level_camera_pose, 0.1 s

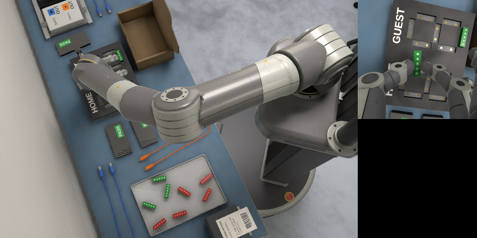R -296 1257 564, -15 92 35, 86 -5 50, 9, tips 0 -17 176, 30 95 176, 0 15 178, -30 98 175. Camera 1365, 0 95 31, 100 0 0
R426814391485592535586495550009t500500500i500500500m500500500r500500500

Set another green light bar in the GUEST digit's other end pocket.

R418816400487592536590495544000t500508497m500489496
